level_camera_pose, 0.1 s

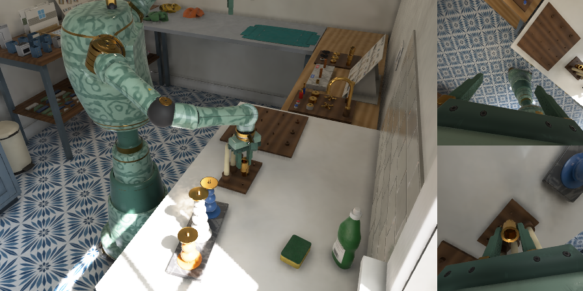R 98 834 1045, 1 100 0, -87 1 -49, 33. L 56 452 1710, 1 100 0, 2 0 -100, 110. Base. Camera 945, 0 59 81, 100 -1 0
R525708511501600500413501451033 L514613677501600500502500400110 B500500500

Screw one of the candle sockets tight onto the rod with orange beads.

R521701504501600500426500433025
